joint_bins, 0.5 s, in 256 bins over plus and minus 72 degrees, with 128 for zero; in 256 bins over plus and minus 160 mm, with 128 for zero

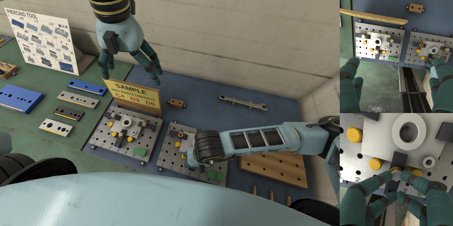R joints 62 36 -105 135 -128 86 6, 230 -75 79, 0 0 -100, 13 -99 0, 11, tips 19 -13 130, 19 14 131, -19 5 128, -19 -5 127. L joints 116 48 -87 119 116 -101 164, 362 144 396, 0 0 -100, 0 -100 0, 112, tips 19 66 131, 19 -66 131, -19 -66 131, -19 66 131. Torso joints 830. Base. Camera 118 11 652, 48 7 -87, 15 -99 0

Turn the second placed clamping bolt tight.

109 124 147 122 122 140 224 0 128 128 129 128 128 128 128 128 128 128 128 128 128 128 128 128 128 128 128 255 128 128 128 128 128 128 128 128 128 128 128 128 128 128 128 128
